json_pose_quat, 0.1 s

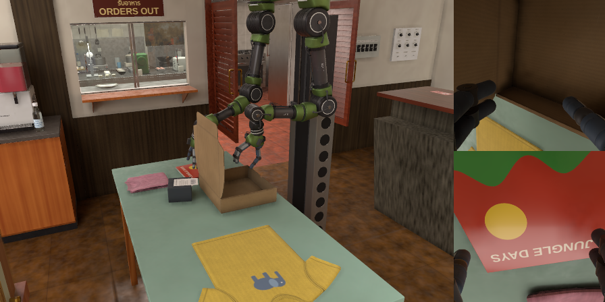R 505 -234 56, 23 1 -97, 4 100 2, 126, tips 0 -75 146, 12 74 146, -12 74 147. L 390 188 181, 50 0 -87, -87 0 -50, 73, tips 0 46 145, 12 -44 147, -12 -44 147. Base. Camera 1090 1576 805, -38 -86 -34, -91 41 -2
{"right": {"position": [0.505, -0.234, 0.056], "rotation": [0.113, 0.020, 0.993, 0.008], "gripper": 0.126, "thumb": [0.000, -0.075, 0.146], "index": [0.012, 0.074, 0.146], "middle": [-0.012, 0.074, 0.147]}, "left": {"position": [0.390, 0.188, 0.181], "rotation": [0.181, -0.683, 0.683, -0.184], "gripper": 0.073, "thumb": [0.000, 0.046, 0.145], "index": [0.012, -0.044, 0.147], "middle": [-0.012, -0.044, 0.147]}, "base": [0.000, 0.000, 0.000]}

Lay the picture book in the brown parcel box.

{"right": {"position": [0.557, -0.236, 0.057], "rotation": [0.132, 0.024, 0.991, 0.009], "index": [0.012, 0.073, 0.147]}}
